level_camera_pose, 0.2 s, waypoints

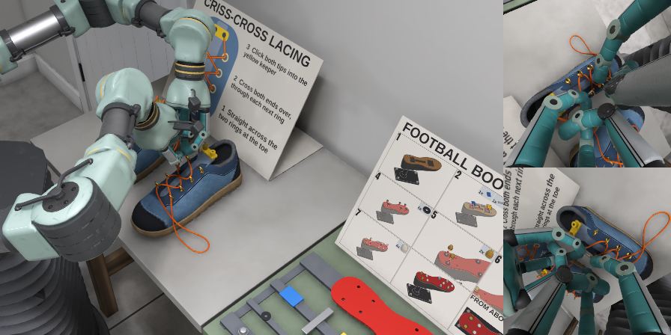R -153 838 919, 25 88 40, -64 46 -62, 18, tips 0 24 114, 12 7 147, -12 7 147. L -138 862 944, -9 89 -44, -73 -36 -58, 12, tips 0 -28 100, 5 -4 144, -5 -4 144. Base. Camera 1000, 0 70 72, 100 0 0
R462709480525588540436546438018t500500500i500500500m500500500 L466715486491589456427464442012t500500500i500500500m500500500 B500500500

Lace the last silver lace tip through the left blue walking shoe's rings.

R462712481533583544441555441018t500500499i501500500 L466715486490589456427464442021i482504488m519503488
